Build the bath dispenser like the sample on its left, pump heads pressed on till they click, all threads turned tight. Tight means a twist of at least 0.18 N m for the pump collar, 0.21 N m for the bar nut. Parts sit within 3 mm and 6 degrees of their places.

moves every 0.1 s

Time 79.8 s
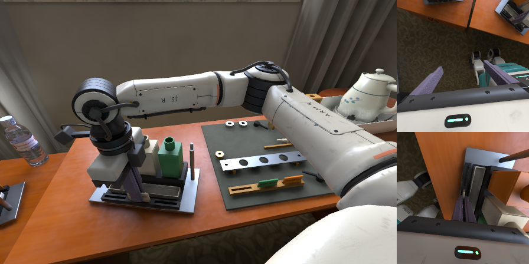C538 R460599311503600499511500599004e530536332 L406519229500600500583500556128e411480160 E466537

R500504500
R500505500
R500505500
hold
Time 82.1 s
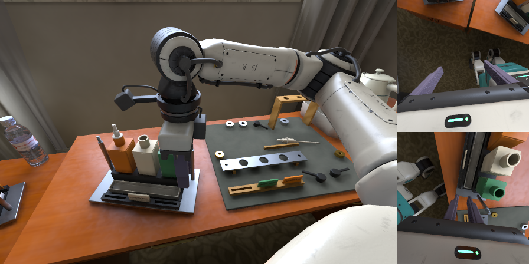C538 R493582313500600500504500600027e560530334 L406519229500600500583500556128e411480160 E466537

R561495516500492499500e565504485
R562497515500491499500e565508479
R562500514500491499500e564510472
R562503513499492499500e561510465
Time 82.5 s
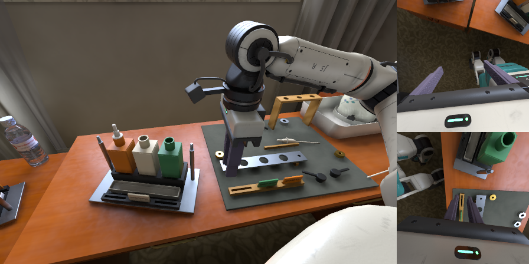C538 R519581319499600500492500600027e589533325 L406519229500600500583500556128e410480159 E466537

R561508511500493499500
R558513509500494499500
R549516506
R536517504500499499500
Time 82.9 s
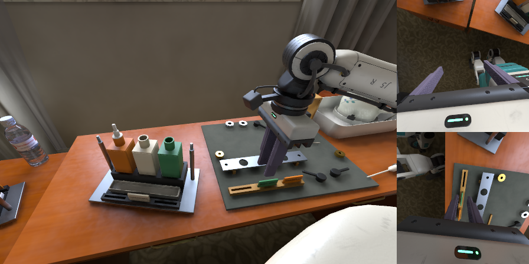C538 R542586323499600500485500599027e611538306 L406519229500600500583500556128e410480160 E466537

R521517502
R508515501
R502509501
hold
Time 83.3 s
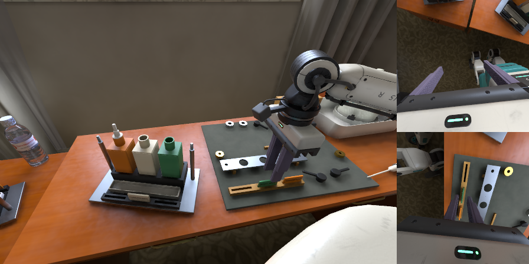C538 R546592323500600500485500599027e616539300 L406519229500600500583500556128e411480160 E466537

R500500500
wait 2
R500508499
R500517499500499500500
R500519499
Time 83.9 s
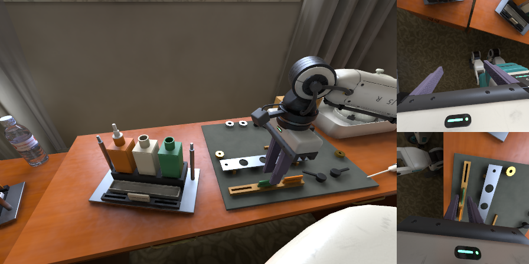C538 R546595323500600500484500599027e616539299 L406519229500600500583500556128e411480160 E466537

R500517500
R500514500
R500511500
R500506500
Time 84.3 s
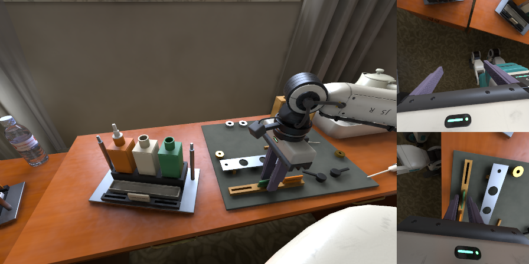C538 R546601323500600500484500599027e617539298 L406519229500600500583500556128e411480160 E466537

R500502500500500501473
hold
R500500500500500500500
hold
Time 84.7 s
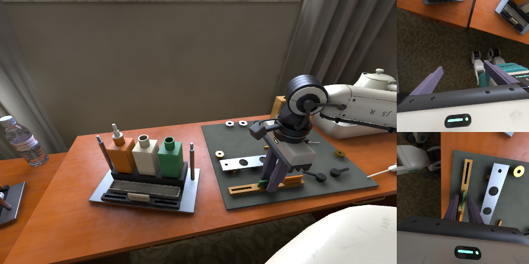C538 R546602323499600500484500599027e617539298 L406519229500600500583500556128e411480160 E466537

hold
hold
R500499500
R500492500
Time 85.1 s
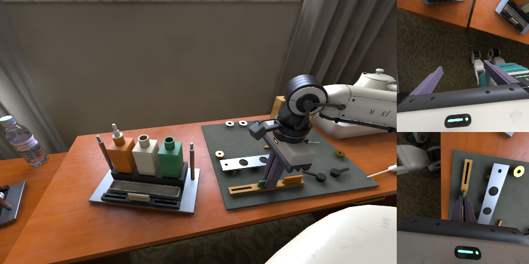C538 R546602323500600500484500599004e617539298 L406519229500600500583500556128e411480160 E466537

R499484500
R496480500
R491478500
R477476499
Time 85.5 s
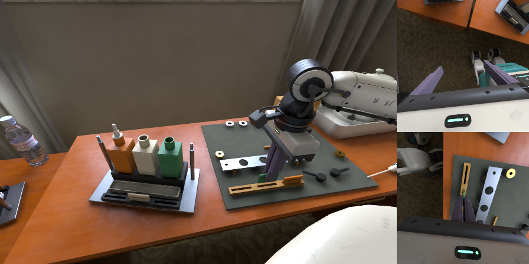C538 R544594323500600500484500599004e615539301 L406519229500600500583500556128e411480160 E466537

R463476498500501500500
R452479496500504499500e455492547
R446485494500506499500e446489547
R443492491500508499500e442487541
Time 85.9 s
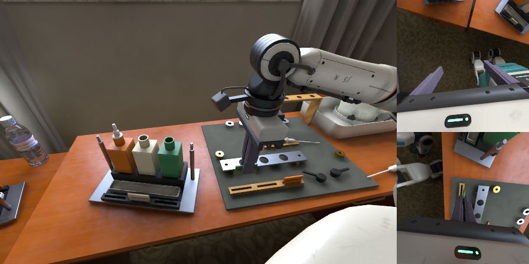C538 R525585321501600500489500599004e597535320 L406519229500600500583500556128e411480160 E466537

R442498488500509499500
R441502486500509499500
R441504485500509499500
R443507484500509499500
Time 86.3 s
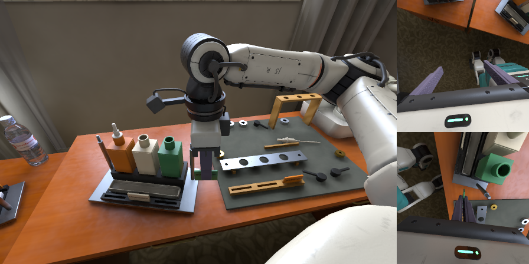C538 R499584315504600500503500600004e568531333 L406519229500600500583500556128e411480160 E466537

R445511484500508500500
R454516486501505501500
R465520489
R479520494500500501500
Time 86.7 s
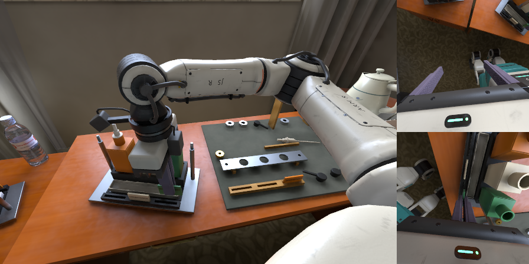C538 R481590310506600500511499599004e546532335 L406519229500600500583500556128e411480160 E466537

R491516498
R498510500
hold
hold
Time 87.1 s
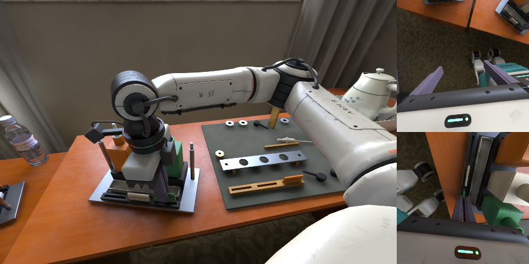C538 R477595308505600500511500599004e544534335 L406519229500600500583500556128e411480160 E466537

hold
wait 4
R500500501500501499500
R500502501
R500503501
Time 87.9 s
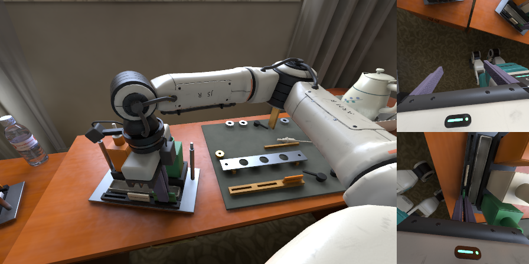C538 R477596309506600500512500599004e543535335 L406519229500600500583500556128e411480160 E466537

R500504500
R500505500
R500505500500500501500
R500505500500500503500
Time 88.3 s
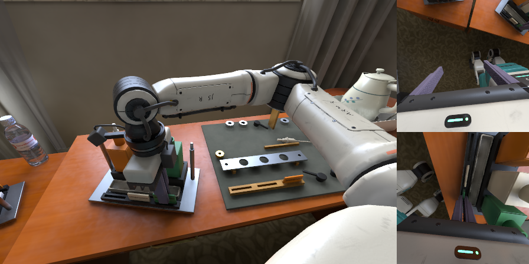C538 R477598309505600500512500599004e544536335 L406519229500600500583500556128e411480160 E466537

R500505500500500504500
R500505500500500503500
R500505500500500502500
R500505500
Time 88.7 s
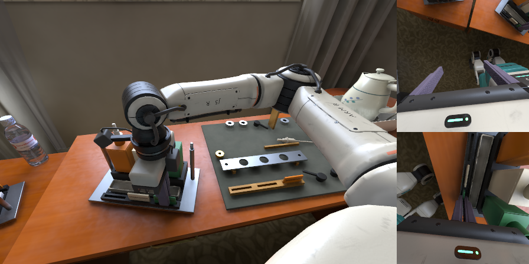C538 R477600309500600500512500599004e547537335 L406519229500600500583500556128e411480160 E466537

R501504500
hold
hold
R500501500500500500510
hold
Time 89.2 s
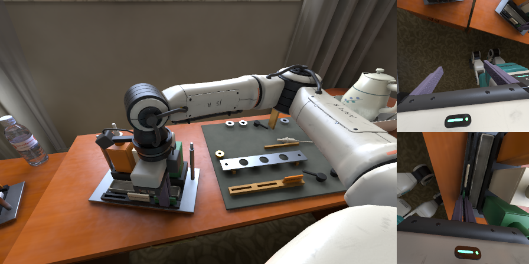C538 R477601309500600500512500599004e548538335 L406519229500600500583500556128e411480160 E466537

hold
hold
hold
hold
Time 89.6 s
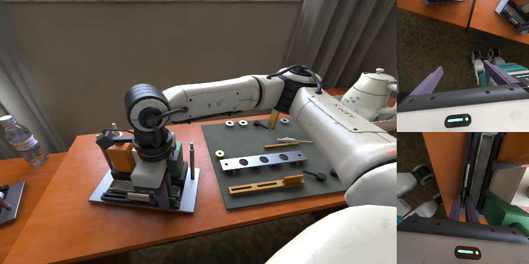C538 R477601309500600500512500599014e547538335 L406519229500600500583500556128e411480160 E466537

R500496500
R500488500
R503480500500500500513
R509477501e507485499
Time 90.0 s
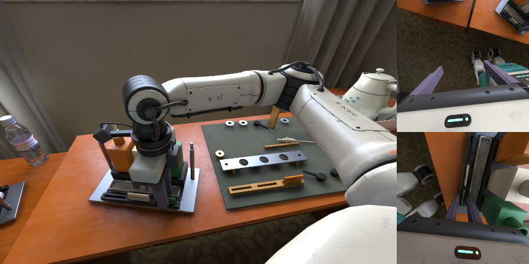C538 R478596309500600500512500599027e548536335 L406519229500600500583500556128e411480160 E466537

R521476504
R535475508
R548478512500497500500
R556483514500494499500
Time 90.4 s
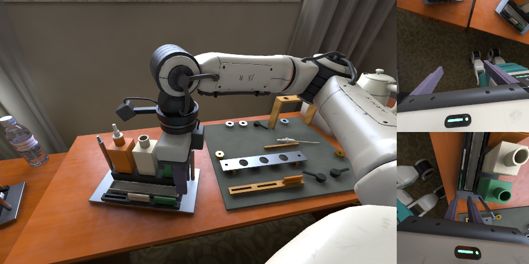C538 R492586312499600500510500600027e563532334 L406519229500600500583500556128e411480160 E466537

R559489514500491499500
R560492514500489499500
R561494513500488499500
R562495513500487499500
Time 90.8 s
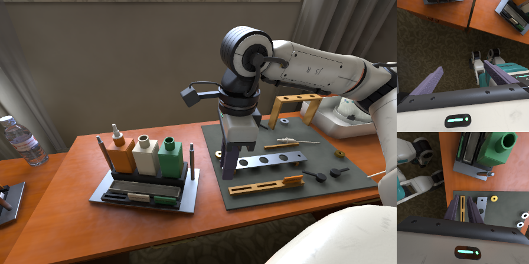C538 R518582318499600500495500600027e590534324 L406519229500600500583500556128e411480159 E466537

R562497512500489499500
R562499512500493499500
R561502511
R561507510500499499500
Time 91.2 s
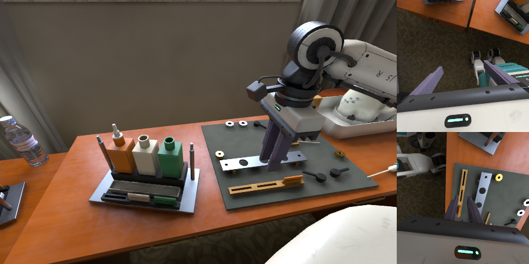C538 R541581323499600500484499599027e613538303 L406519229500600500583500556128e411480160 E466537

R555512508e529510451 Le501500500
R544517505e520509459
R529519503e512506470
R515519501e506502483
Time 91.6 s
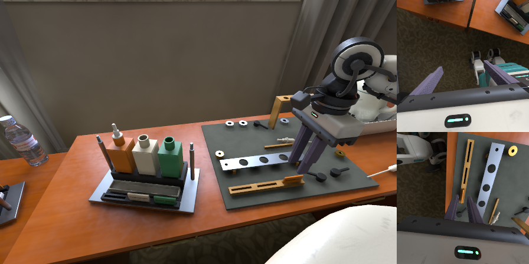C538 R563588326499600500483500599027e623541285 L406519229500600500583500556128e411480160 E466537

R505514501
hold
R500501500
hold
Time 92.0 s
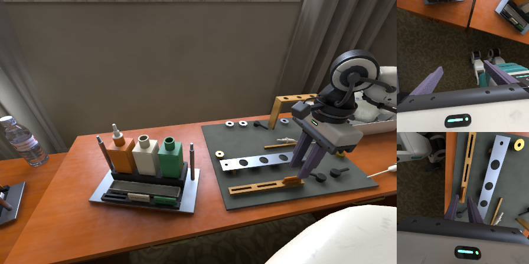C538 R565592326500600500483500599027e624541283 L406519229500600500583500556128e411480159 E466537

hold
hold
R499509500
R499517500
R499519500
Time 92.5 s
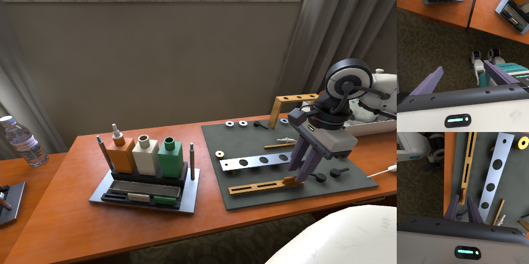C538 R565596326500600500483500599027e624541282 L406519229500600500583500556128e411480159 E466537

R500517500
R500514500
R500510500
R500506500
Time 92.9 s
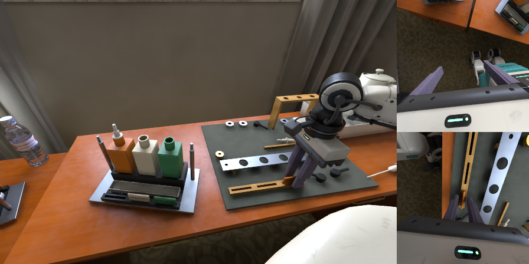C538 R564602326500600500483500599027e625540281 L406519229500600500583500556128e411480159 E466537

R500502500500500500473
hold
hold
hold
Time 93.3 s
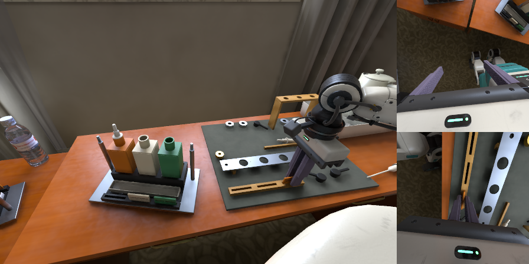C538 R565602326500600500483500599004e625540281 L406519229500600500583500556128e411480159 E466537

hold
hold
R500499500
R500492500
R499485500
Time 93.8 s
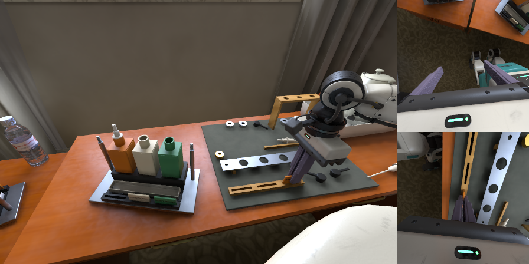C538 R564600326500600500483500599004e625540281 L406519229500600500583500556128e411480159 E466537

R496483499
R491484499
R479486497
R466487495
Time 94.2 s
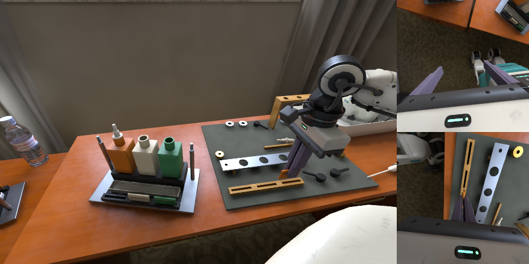C538 R558593325500600500483500599004e623540286 L406519229500600500583500556128e411480160 E466537

R453487493
R445487491
R442487490
R441488490
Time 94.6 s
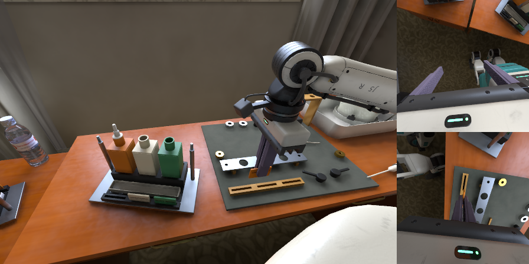C538 R537588322501600501483500599004e609538309 L406519229500600500583500556128e411480159 E466537

R441489491500502500500e446487548
R441490491500504500500
R441491491500506500500
R440493491500507500500
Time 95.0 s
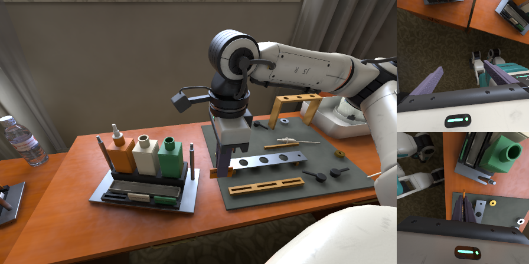C538 R508583317502600500490500600004e583532328 L406519229500600500583500556128e411480160 E466537

R440496491500508499500
R440498491500508499500
R440500492500508500500e437490506
R440501493500508500500
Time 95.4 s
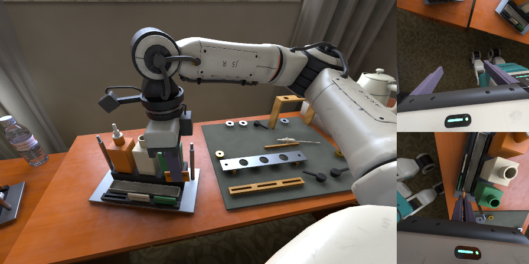C538 R482582313505600499502501600004e553528334 L406519229500600500583500556128e411480160 E466537

R440502495501508500500
R440505496501507500500
R441512498
R444518501500502501500
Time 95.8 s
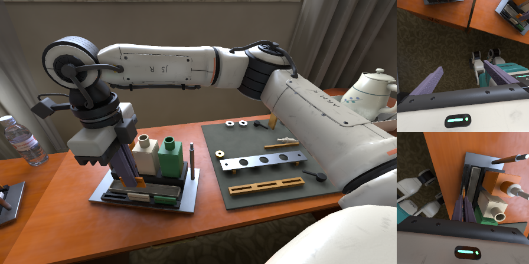C538 R457585311507600499510500599004e527527331 L406519229500600500583500556128e411480160 E466537

R453522503
R464523505
R479521504
R491517503
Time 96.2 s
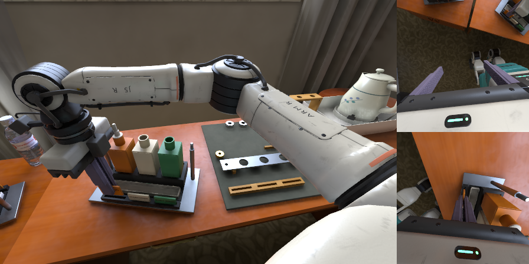C538 R443594312506600499511500599004e513531325 L406519229500600500583500556128e411480160 E466537

R498510502
hold
hold
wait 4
R501500501
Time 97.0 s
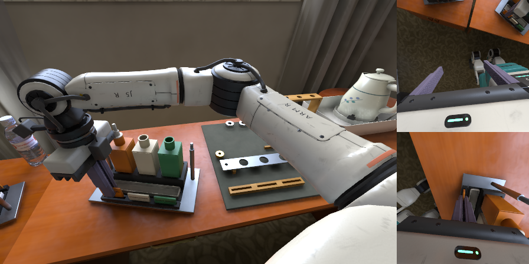C538 R443596312505600499511500599004e513532325 L406519229500600500583500556128e411480160 E466537

R501501502501500500500
R501502502
R500502501
R500503500500500501500
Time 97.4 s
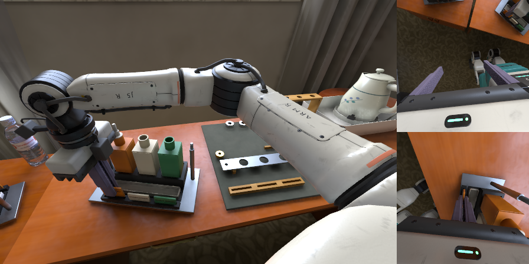C538 R443597313505600500511499599004e514533326 L406519229500600500583500556128e411480160 E466537

R500504500
R500505500500500502500
R500505500500500503500
R500505500500500503500
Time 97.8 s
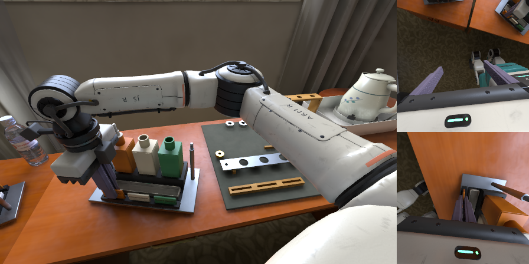C538 R443599313502600500511500599004e516534327 L406519229500600500583500556128e411480160 E466537

R501505500500500502500
R501505500500500502500
R500505500
R500504500
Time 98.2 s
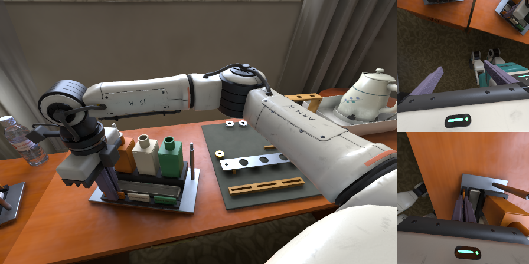C538 R443601313499600500511500599004e518535328 L406519229500600500583500556128e411480160 E466537

hold
hold
R500501501
R500500501500500500510
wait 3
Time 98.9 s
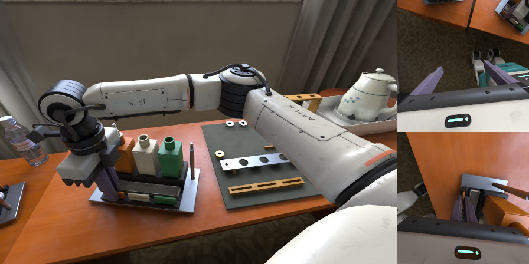C538 R444601313500600500511500599014e518535328 L406519229500600500583500556128e411480160 E466537

hold
hold
R500498500
R500491500
R501484499500500500540
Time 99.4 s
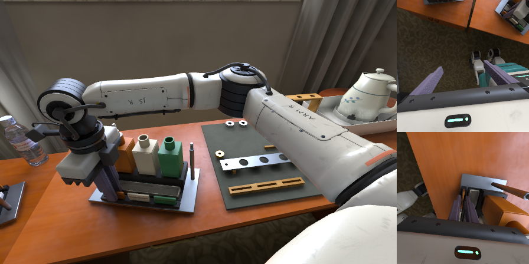C538 R444600313499600500511500599014e518534328 L406519229500600500583500556128e411480160 E466537

R506481497500500500540
R514482495500500500540
R528481492500500500540
R541480488500500500540
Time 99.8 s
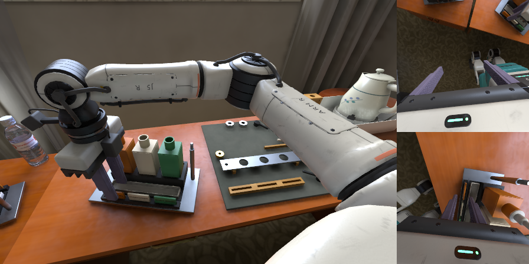C538 R450591311499600500511500599045e523530330 L406519229500600500583500556128e411480160 E466537

R551479487500499500500
R557479487500498499500
R560481492499497499500
R562485497499496498500
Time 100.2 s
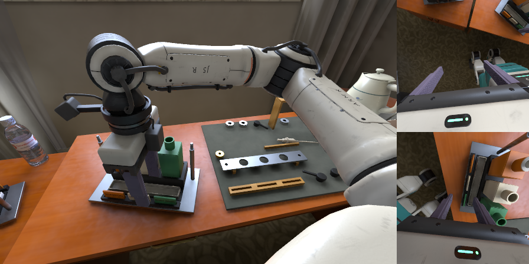C538 R474582306498600501508499600064e543527334 L406519229500600500583500556128e411480160 E466537

R563490507499495498500e560498499
R562494516500494499500
R559498524500494499500
R556500531499494498500
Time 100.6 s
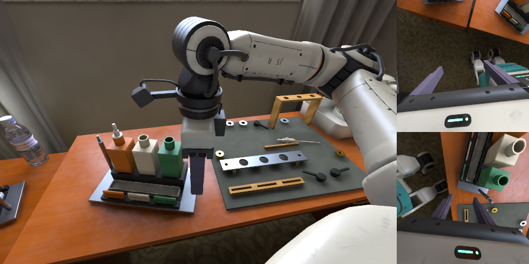C538 R497579311498600501501499600064e571529332 L406519229500600500583500556128e411480160 E466537

R554501535499494498500
R554502536500494499500
R554502537500494499500
R554504537500494499500
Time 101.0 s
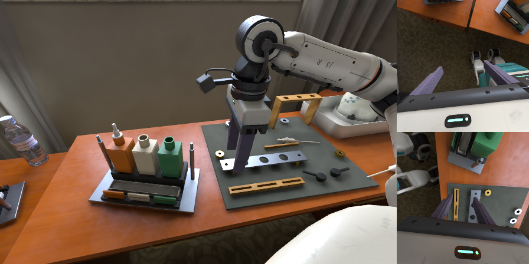C538 R520580326499600500492500600064e595534321 L406519229500600500583500556128e411480160 E466537

R553508536500494499500
R551513534501495499500
R543519528501497499500
R534522521
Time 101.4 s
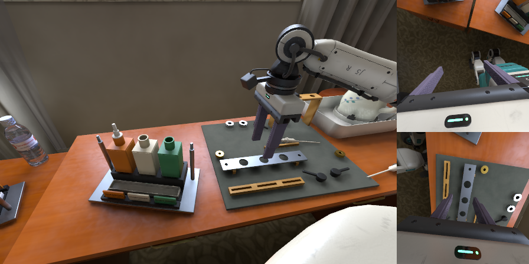C538 R545585342499600500484500599064e609538309 L406519229500600500583500556128e411480160 E466537

R520522512
R508518505
R502510501
R500504500
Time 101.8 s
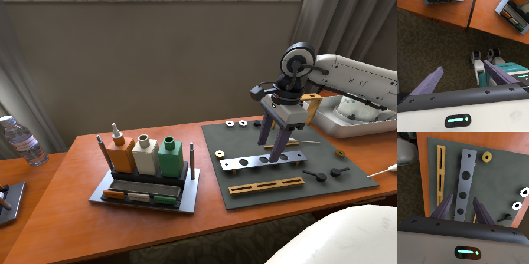C538 R550592345500600500484500599064e612539305 L406519229500600500583500556128e411480160 E466537

hold
hold
hold
R499507500
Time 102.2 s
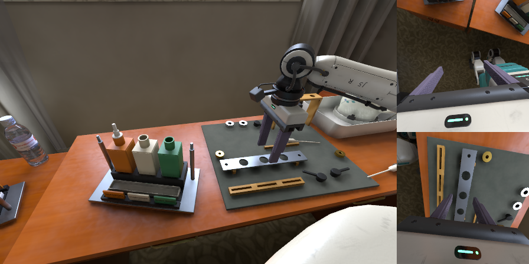C538 R550593345500600501484499599064e612539305 L406519229500600500583500556128e411480160 E466537

R499515500
R500518500
R500516500
R500514500
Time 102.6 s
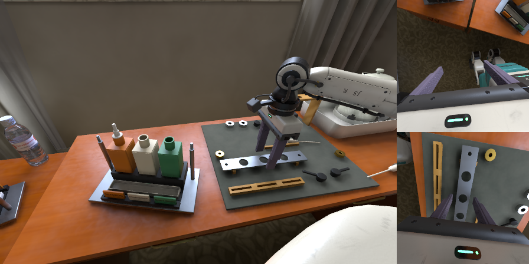C538 R550600345500600500484500599064e613539304 L406519229500600500583500556128e411480160 E466537

R500511500
R500506500
R500502500500499500460
R500500500500499500460
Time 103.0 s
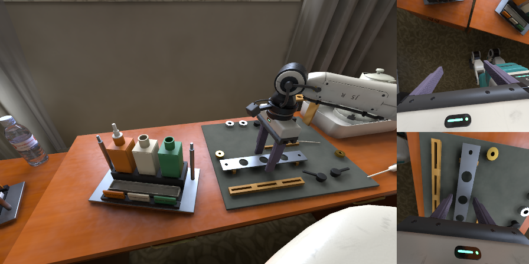C538 R550603345500600501483499599064e613539304 L406519229500600500583500556128e411480160 E466537

R500499500500500500460
hold
R500500500500500500460
R500500500500500500490
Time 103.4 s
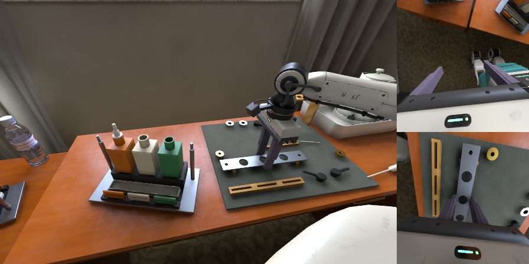C538 R550602345500600501483499599041e613539304 L406519229500600500583500556128e411480160 E466537

R500499500499500500490
R500492500500500500490
R499485501
R491481503
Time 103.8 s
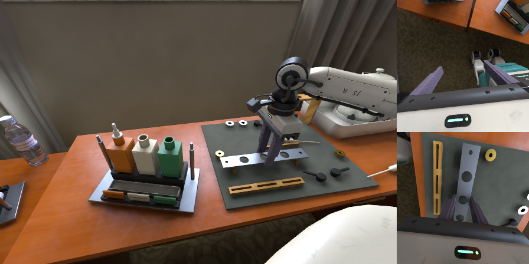C538 R549599345500600500483500599041e612539304 L406519229500600500583500556128e411480160 E466537

R481479506
R467477510e475496527
R456474512e466492534 Le499499499
R449472513500502500500e458489536
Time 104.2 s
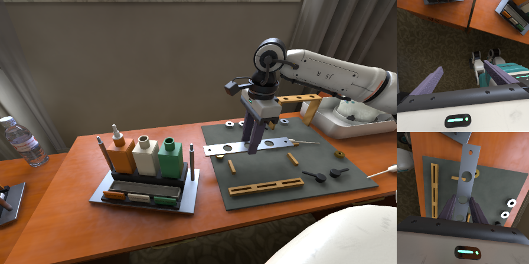C538 R534589350500600500484500599041e602538316 L406520229500600500583500556128e411480159 E466537

R448470513500504500500
R447470511500505499500
R446470509501506499500
R445470504501507499500e447474518
